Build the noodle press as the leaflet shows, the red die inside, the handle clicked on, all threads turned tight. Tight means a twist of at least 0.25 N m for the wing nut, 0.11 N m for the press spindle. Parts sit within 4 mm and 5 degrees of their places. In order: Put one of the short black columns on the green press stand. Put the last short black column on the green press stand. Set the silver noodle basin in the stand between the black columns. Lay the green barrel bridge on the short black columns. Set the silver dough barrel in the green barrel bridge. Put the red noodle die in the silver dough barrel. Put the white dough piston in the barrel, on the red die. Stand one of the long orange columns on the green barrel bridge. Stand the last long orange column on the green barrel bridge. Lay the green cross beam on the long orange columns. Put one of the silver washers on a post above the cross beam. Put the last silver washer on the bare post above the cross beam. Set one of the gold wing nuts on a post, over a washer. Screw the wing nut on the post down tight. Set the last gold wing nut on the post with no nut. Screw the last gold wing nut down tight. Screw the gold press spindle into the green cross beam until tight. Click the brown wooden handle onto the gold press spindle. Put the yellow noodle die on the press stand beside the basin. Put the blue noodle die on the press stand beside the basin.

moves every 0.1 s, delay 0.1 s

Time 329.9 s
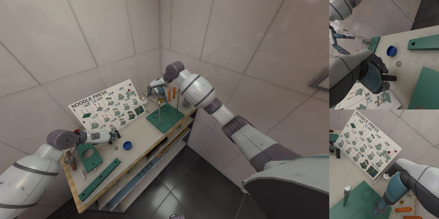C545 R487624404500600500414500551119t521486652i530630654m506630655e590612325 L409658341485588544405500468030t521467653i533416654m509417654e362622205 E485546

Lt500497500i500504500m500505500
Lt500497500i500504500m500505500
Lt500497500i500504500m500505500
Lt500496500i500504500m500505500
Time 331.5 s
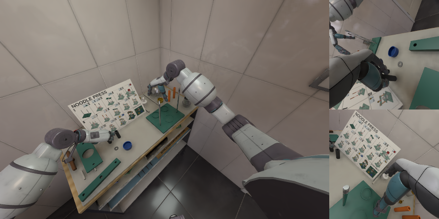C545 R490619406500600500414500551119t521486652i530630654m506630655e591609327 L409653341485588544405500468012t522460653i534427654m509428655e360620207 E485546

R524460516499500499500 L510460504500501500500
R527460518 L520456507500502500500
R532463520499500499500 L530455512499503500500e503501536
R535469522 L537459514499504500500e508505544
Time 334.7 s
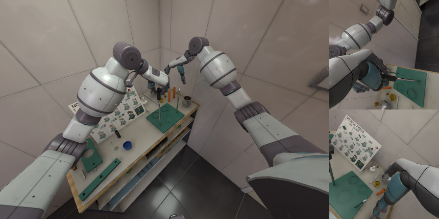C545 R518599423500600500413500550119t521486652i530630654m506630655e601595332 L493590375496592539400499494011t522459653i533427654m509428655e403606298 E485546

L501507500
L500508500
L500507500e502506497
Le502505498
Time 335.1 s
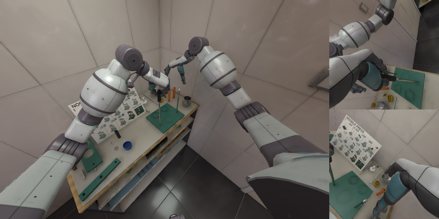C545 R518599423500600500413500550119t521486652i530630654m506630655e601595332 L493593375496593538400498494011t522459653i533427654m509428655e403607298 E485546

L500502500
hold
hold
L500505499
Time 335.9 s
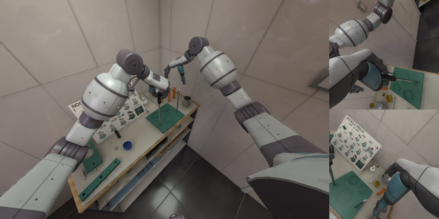C545 R518599423500600500413500550119t521486652i530630654m506630655e601595331 L493597375496593538400498494011t522459653i533427654m509428655e403610295 E485546

L500508500
hold
hold
hold
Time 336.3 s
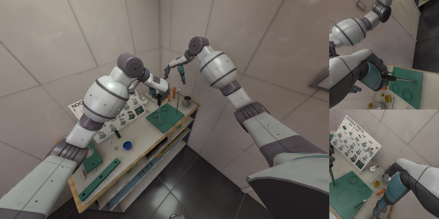C545 R518599423500600500413500550119t521486652i530630654m506630655e601595332 L493599375496593538400498494011t522459653i533427654m509428655e403611294 E485546

L500510500t501483494i499509497m499509496
L500522499t501479493i499510497m499511495
L500533499t501479492i498510496
L500537500t501485495i498507497m499508496
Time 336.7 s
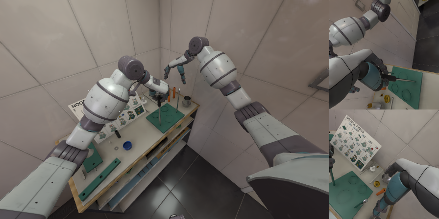C545 R518599423500600500413500550119t521486652i530630654m506630655e601595332 L493605375496593537400498494010t522459653i534427654m509429655e402614291 E485546

L500540500t501486496i498506498
L500541500m500507497
L500541500i499507498e502518482
L500540499e503518482
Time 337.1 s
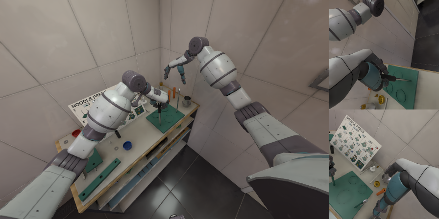C545 R518599423500600500413500550119t521486652i530630654m506630655e601595332 L493621375496593537400498494011t522459653i533427654m509429654e402621284 E485546

L500540499
L499540499
L500541499
L500540499t500484495m499507497
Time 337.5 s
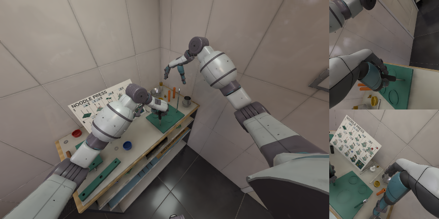C545 R518599423500600500413500550119t521486652i530630654m506630655e601595331 L493637375496593537400498494011t522460653i534427654m509429654e402627277 E485546

L500536499t500482494i499508497m499508496
L499530499500501500500t501480493i498509497m499509496
L499522500t501478492i498510496m499510495
L500515499
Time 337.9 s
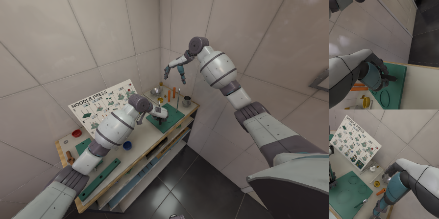C545 R518599423500600500413500550119t521486652i530630654m506630655e601595331 L493651375496593537400498494010t522459653i534427654m509429654e403631273 E485546

L500507499
Lt501482494i498508497m500509496
Lt502480493i498509497
Lt502479493i498510497m500510496
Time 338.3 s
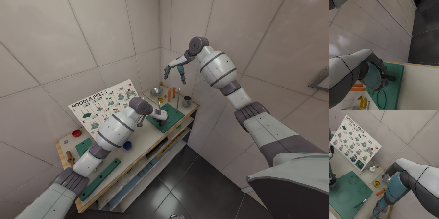C545 R518599423500600500413500550119t521486652i530630654m506630655e601595332 L493654375496593538400498494010t522459653i533427654m509429654e403631272 E485546

hold
hold
Ri502500500m501500500
Ri503500500m502500500
Ri503500500m503500500
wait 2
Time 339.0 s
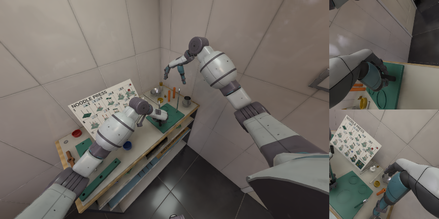C545 R518599423500600500413500550119t521486652i533629654m508630655e601595332 L493654375496593538400498494010t522459653i533427654m509429654e403631272 E485546

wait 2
Rt500501500i500496501m500498500 L500502500t501484495i499508498m499508497
Rt500505501i500492501m500495500 Lt500495499i500503499m500503499
Rt500508501i500490501m500492500 Lt500501500i500499500m500499500
Rt500510501i500490500m500490500 L500501500
Rt500510501i501490500m500489500 Li499499500m500499500
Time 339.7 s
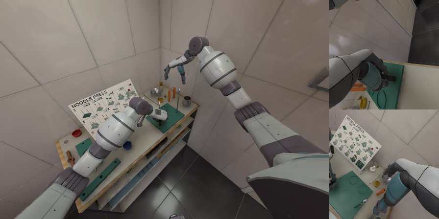C545 R518599423500600500413500550108t522493653i533619655m509624654e601595332 L493654375496593538400498494013t521461653i534427654m509428655e403631272 E485546

Rt500510500i501490500m500489500 L500499498t500500499i500499500m500499500
Rt500511500i500490500m500489500 L501497490t500502500i500496500m500497500
Rt500511500i500489500m500489500 L502494480t500507500i500492500m500491500
Rt500510500i500489500m500489500 L503491472t500510500i500489500m500486499
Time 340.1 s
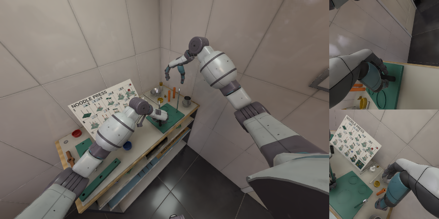C545 R518599423500600500413500550082t522506653i534606655m509610654e601595331 L494653372496593537400498494019t521463653i533424654m509424655e402632270 E485546

Rt500510500i500489500m500489500 L502488471500499500500t500510500i500490500m500486499
Rt500509500i500490500m500489500 L493486476498497500500t500505500m500493499e491504486
Rt500510500i500494500m500489500 L482481483497494499500m500499500
Rt500509500i500494500m500494500 L467474493495490499500
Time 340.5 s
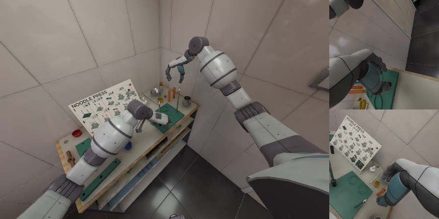C545 R518599423500600500413500550056t522518653i534593655m509595655e601595332 L492648362495593537400498492041t521472653i533413654m509410654e398633265 E485546

Rt500509500i500495500m500495500 L457469500494486498500
Rt500499500i500497500m500499500 L453465507493484498500
R498500499t500505499i500495499m500494499 L454465512493483498500
R491497493501497499500t500502500i500499500m500498500 L456463518494482498500
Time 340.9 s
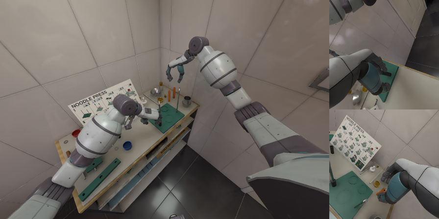C545 R518599423500600500413500550044t522525654i534588655m509590654e601595332 L475636362492596527404500473040t521473653i533412654m509411654e390628265 E485546

R481495486502494498500t500504500i500498500m500499500 L457463521494482497500
R467496477504489497500t500509498i499497499m500497499 L457462523494482497500
R457499470505486496500t500501500i500501500m501500500 L457462523494481497500e493482517
R453506465505485496500m500501500 L458462523494481497500e494482517
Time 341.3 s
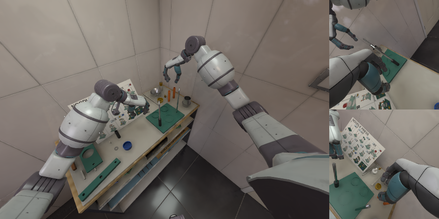C545 R509598416503600504409501541032t522532652i533584654m509586654e596596333 L457621370490598516414500450040t521472653i533412654m509411654e385621270 E485546

R453512464505485497500m500502501 L458462524495481496500e494481517
R454518465506485498500 L458462524495481496500
R455521466506485499500 L459463524496481496500
R456524466506485500500 L460463523496481496500
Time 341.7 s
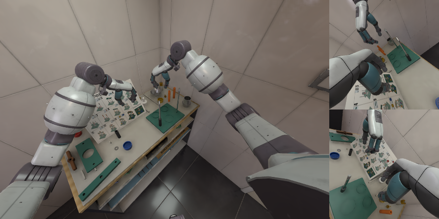C545 R490603402506599514402503521038t522529653i534587655m509588655e590602333 L440605379494600506430500428040t521472653i533412654m509411654e382613277 E485546

R457526466506485500500 L462466521497483496500
R457526466506486501500 L469473516498486497500
R458527466506486501500 L479481511499490498500
R458527466506486501500 L490491506499495499500
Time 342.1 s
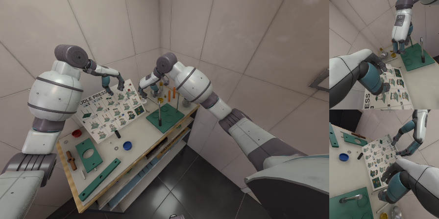C545 R472613389502597524400502501038t522529653i534587655m509588655e583609330 L427593387499600500447500415040t521472653i533412654m509411654e380605282 E485546

R459527466506486501500 L497496503
R459526465506486502500
R459527465506485503500
R459527465505485503500
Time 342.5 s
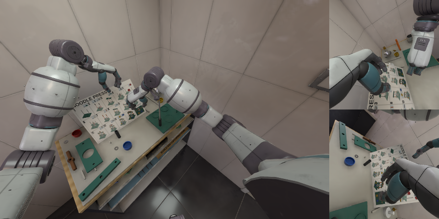C545 R455624375496595532402502481038t522529653i534587655m509588655e576616327 L425591388500600499450499414040t521472653i533412654m509411654e380604283 E485546

R459527466505486502500
R459527467505486503500
R459527467505486503500
R461527468505486503500
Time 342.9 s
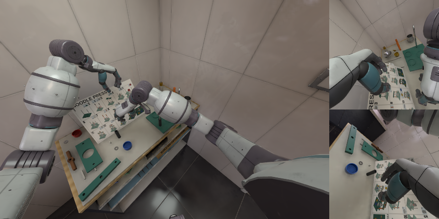C545 R437635362485592537408501462038t522529653i534587655m509588655e567622323 L425591388500600500450499414040t521472653i533412654m509411654e380605283 E485546

R463524470505487503500
R471520477503489503500
R480514484502493503500
R490507492501496502500 L500500500
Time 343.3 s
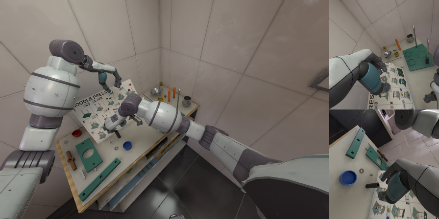C545 R423644352476589539415500447038t522529653i534587655m509588655e560626321 L425591388500600500450499414040t521472653i533412654m509411654e380604283 E485546

hold
R500500501
hold
R500502500
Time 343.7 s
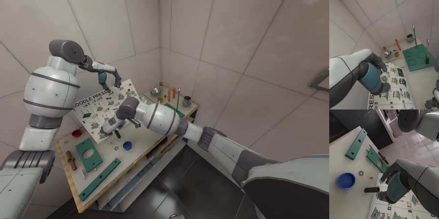C545 R421645350474588539416500445038t522529653i534587655m509588655e559626320 L425591388500600500450499414040t521472653i533412654m509411654e380605283 E485546

R500508500
R501516500
R501521502
R499522503
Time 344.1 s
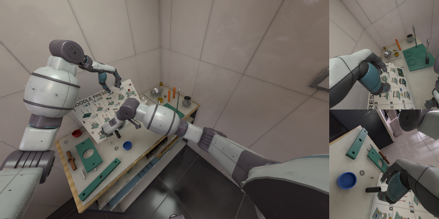C545 R421650350474588539417500445038t522529653i534587655m509588655e560627319 L425591388500600500450499414040t521472653i533412654m509411654e380605283 E485546

R498520504
R497517504
R497513505
R497511505
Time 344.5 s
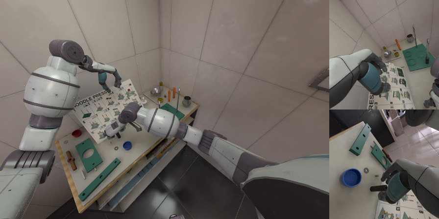C545 R420657352474588539416500445038t522529653i534587655m509588655e560629317 L425591388500600500450499414040t521472653i533412654m509411654e380605283 E485546

R498506503
hold
hold
hold
hold
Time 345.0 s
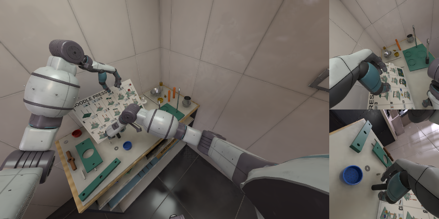C545 R420659353474588539416500445038t522529653i534587655m509588655e559629317 L425591388500600500450499414040t521472653i533412654m509411654e380605283 E485546

Rt500504500i500496500m500496500
Rt500506500i500495500m500495500
Ri500494500m500495500
Rt500505500i500494500m500495500
Rt500504500i500494500m500495500
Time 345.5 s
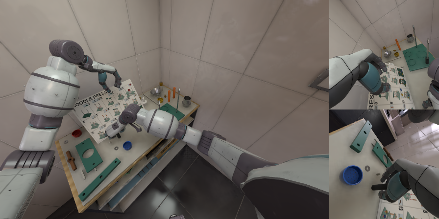C545 R420659353474588539416500445027t522535653i534581655m509582655e559629317 L425591388500600500450499414040t521472653i533412654m509411654e380605283 E485546

Rt500504500i500494500m500495500
Rt500504500i500494500m500495500
Rt499504500i500494500m500495500
Rt499500500i500499500m500495500
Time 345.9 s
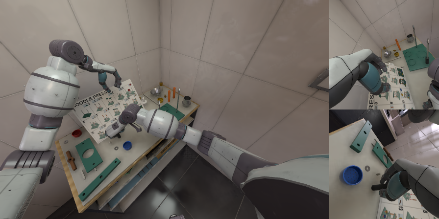C545 R420659353474588539416500445016t522539653i534574655m509576655e559629317 L425591388500600500450499414040t521472653i533412654m509411654e380605283 E485546

Rt500501499i500498499m500499499
Rt501508498i499495498m500497498
Rt501514497i499493498m500496498
R500495500
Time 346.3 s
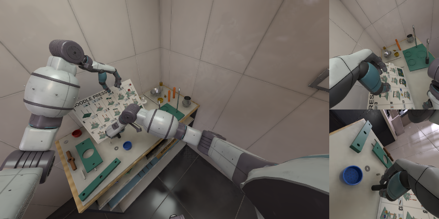C545 R420659353474588539416500445014t521540653i534573655m509574654e559629317 L425591388500600500450499414040t521472653i533412654m509411654e380605283 E485546

R500485500t501512497m500495498
R500474501i498493498e497495506
R501467501
R508464504500503500500
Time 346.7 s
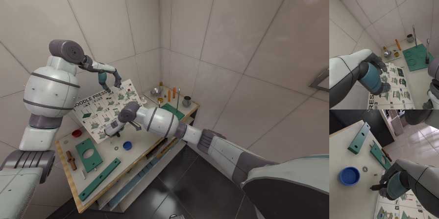C545 R420652353474588539416500445012t521541653i534573655m509574654e558627319 L425591388500600500450500414040t521472653i533412654m509411654e380605283 E485546

R519461510500507499500
R530461517500510500500
R537463521500512500500
R541467523499514500500t503513496i499492497m499494497
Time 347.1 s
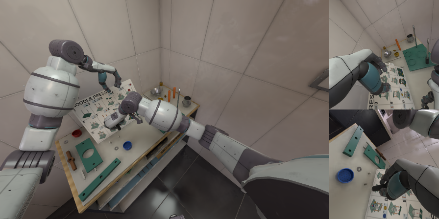C545 R429636358478588542411500454012t521541653i534573655m509574654e566623322 L425591388500600500450500414040t521472653i533412654m509411654e380605283 E485546

R542468524500515500500t503514495i499491497m499493497
R542469525500515499500t503516495
R542470524500516499500i498491497
R543470525500516500500
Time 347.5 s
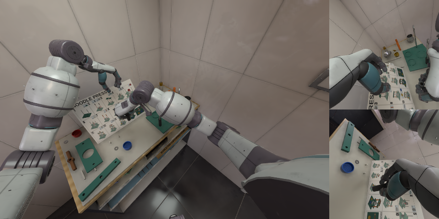C545 R446623367487588545404500473011t521542653i535572655m509574654e577618324 L425591388500600500450500414040t521472653i533412654m509411654e380605283 E485546

R543472525500516500500e523491501
R544472525500516500500e521490501
R544472525500517499500
R544472526500517499500
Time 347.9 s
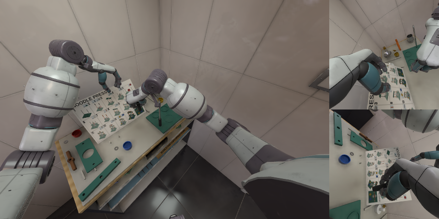C545 R465612377497589546400499496011t521542653i534572655m509574654e587614324 L425591388500600500450500414040t521472653i533412654m509411654e380605283 E485546

R544474526500517499500
R545476525500517499500
R546476525500518500500
R547477525501518500500
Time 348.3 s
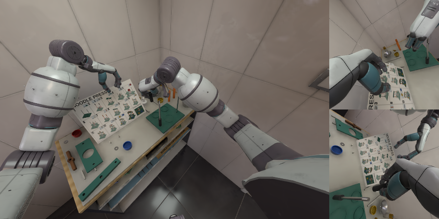C545 R484601388509589545402500520011t521542653i534572655m509574654e596608325 L425591388500600500450500414040t521472653i533412654m509411654e380605283 E485546

R547478525501518499500
R548479525500518499500
R549480525500519499500
R548485524500518500500
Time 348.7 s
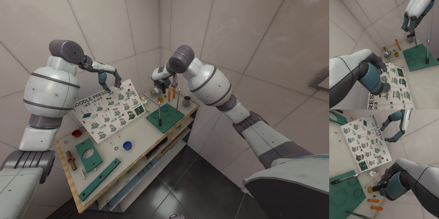C545 R504592398520589542410500544011t521542653i534572655m509574654e604603325 L425591388500600500450500414040t521472653i533412654m509411654e380605283 E485546

R548488523501518499500
R541491520501515499500
R531494516500511499500
R518497510500507500500
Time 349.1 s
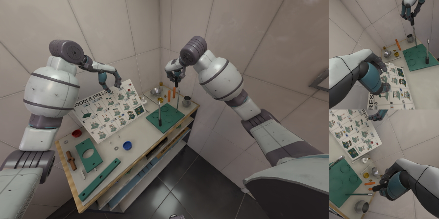C545 R522588406529589536423500563011t521542653i534572655m509574654e610599324 L425591388500600500450500414040t521472653i533412654m509411654e380605283 E485546

R508498504
hold
hold
hold
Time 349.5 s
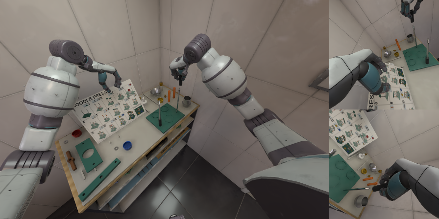C545 R526587408531589535425499567011t521542653i534572655m509574654e611599324 L425591388500600500450499414040t521472653i533412654m509411654e380605283 E485546

Rt504515495i498490496m500494498
hold
R500502501499500501500
R501503501497500503500
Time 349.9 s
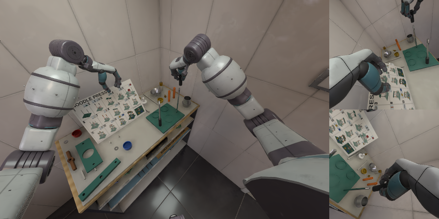C545 R526587408531589535425500567011t522542653i535572655m509573654e610599324 L425591388500600500450499414040t521472653i533412654m509411654e380605283 E485546

R502505501496500505500
R502506501495500507500e499508495
R502508502495500506500
R501508501497500504500
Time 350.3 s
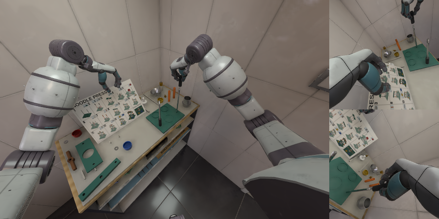C545 R526589408524593529426498567011t522542653i535572655m509573654e610601322 L425591388500600500450499414040t521472653i533412654m509411654e380605283 E485546

R500508501
R499508500
R500507500
R500506500
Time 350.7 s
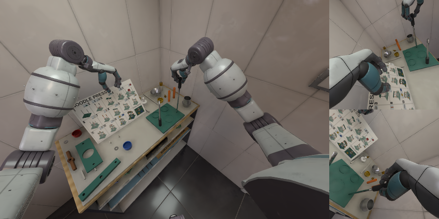C545 R526593408522594528426497567011t522542653i535572655m509573654e611603321 L425591388500600500450499414040t521472653i533412654m509411654e380605283 E485546

R500505500
R500503500
hold
R500500500499500500500
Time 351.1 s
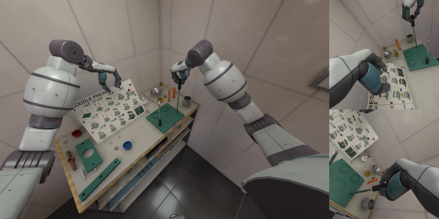C545 R526594408522593528426497567011t522542653i535572655m509573654e611603320 L425591388500600500450499414040t521472653i533412654m509411654e380605283 E485546

hold
R500500500
R500503500
R501508500
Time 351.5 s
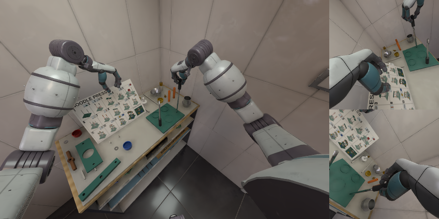C545 R526594408522594527426498567011t522542653i535572655m509573654e611603320 L425591388500600500450499414040t521472653i533412654m509411654e380605283 E485546

R501511500
R501511500
R500509500
R500509500
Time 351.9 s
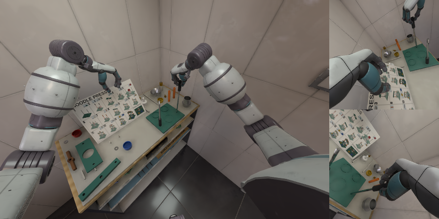C545 R526598408522594527426498567011t522542653i535572655m509573654e612605318 L425591388500600500450499414040t521472653i533412654m509411654e380605283 E485546

R500507500
hold
L500500500
hold
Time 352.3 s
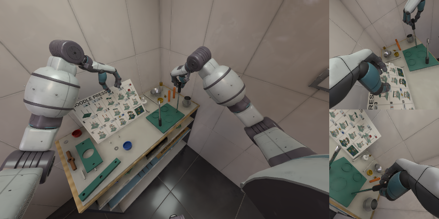C545 R526601408522594527426498567011t522542653i535572654m509573654e612606318 L425591388500600500450499414040t521472653i533412654m509411654e380605283 E485546

hold
R500510499t504521493i497487495m499493497
R500521499t504522493i497486495m499492497
R500533500
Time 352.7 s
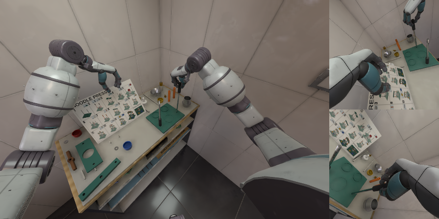C545 R526605408522594527426498567010t522542653i535572655m508573654e612607316 L425591388500600500450499414040t521472653i533412654m509411654e380605283 E485546

R500537501
R500540500
R500540499
R500540499
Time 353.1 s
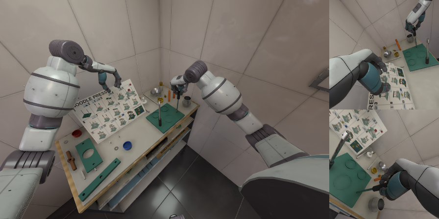C545 R526620408522594527426498567010t522543653i535572655m508573654e614613310 L425591388500600500450499414040t521472653i533412654m509411654e380605283 E485546

R500541499
R500541500
R500540500
R500540500
